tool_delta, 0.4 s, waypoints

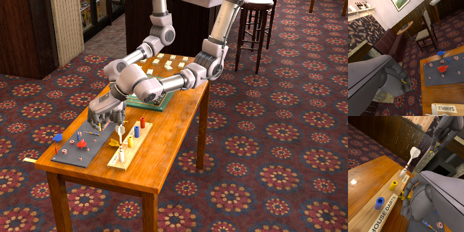R -191 865 1344, 13 99 -1, -20 1 -98, 0, tips 15 36 108, 22 54 110, 5 44 67, -12 41 59, -27 39 54. L -242 752 1157, -9 100 -2, 98 10 18, 0, tips 16 -40 124, 21 -53 125, 5 -53 125, -12 -43 56, -28 -40 51. Base. Camera 940, 1 52 85, 100 -2 0

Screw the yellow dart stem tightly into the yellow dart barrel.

R499498500t501502499i500497499m500500499r500500500l500500500 L502499500500500500500t500493498i500503499m500505497r500500500l500500500 B502506514
